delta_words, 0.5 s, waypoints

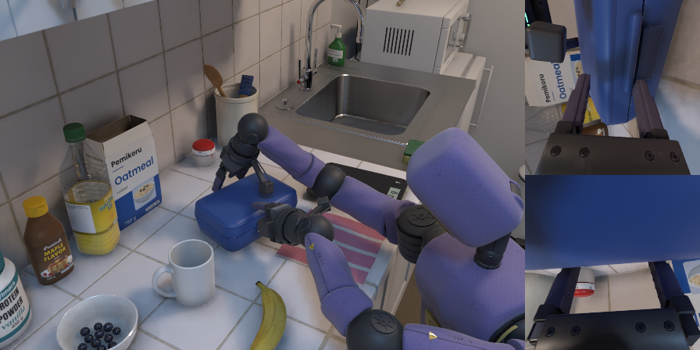R -78 580 920, -33 90 29, -67 -1 -74, 68. L -5 579 779, -55 37 75, 17 93 -33, 43. Camera 647, 0 52 85, 100 0 0

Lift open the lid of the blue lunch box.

R up 1 near 1 ccw 1 L left 1 away 1 tipaway 0 close 1
